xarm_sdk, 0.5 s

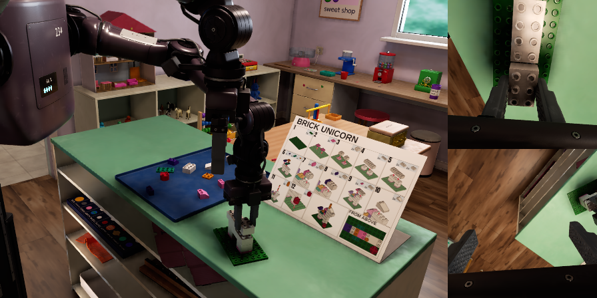R 488 -155 377, 0 0 -100, 0 100 0, 110. L 555 77 85, 0 0 -100, 92 39 1, 30. Base. Camera 509 -782 644, -2 92 -38, 100 4 5
right.set_servo_cartesian([488.5, -154.5, 377.2, -180.0, -0.2, 180.0])
right.set_gripper_position(850)
left.set_servo_cartesian([555.0, 76.5, 84.9, 179.6, -0.2, 112.7])
left.set_gripper_position(233)
base.move(0.0, 0.0, 0.0)

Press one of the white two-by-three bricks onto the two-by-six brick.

left.set_servo_cartesian([554.4, 79.2, 76.4, 179.5, -0.1, 112.7])
left.set_gripper_position(157)
base.move(0.0, -0.1, 0.0)
